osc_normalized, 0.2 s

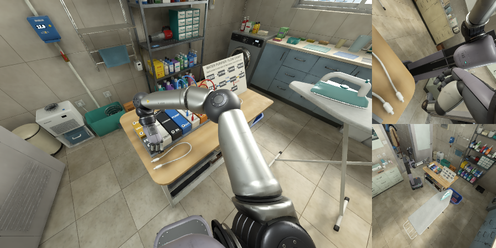R 424 9 917, -10 20 -97, -96 -28 4, 14, tips 14 21 90, 14 58 92, 5 37 62, -8 34 55. Base. Head -18 48. Camera 126 -25 1375, 64 -21 -74, -31 -95 0

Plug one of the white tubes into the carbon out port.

[-0.025, 0.066, -0.281, 0.024, 0.004, -0.058, 0.65, 0.000, 0.000, 0.000, 0.000, 0.000, 0.000, 0.000, 0.000, 0.000, 0.000, 0.000, 0.000, 0.000, 0.000, 0.000, 0.000, 0.000]
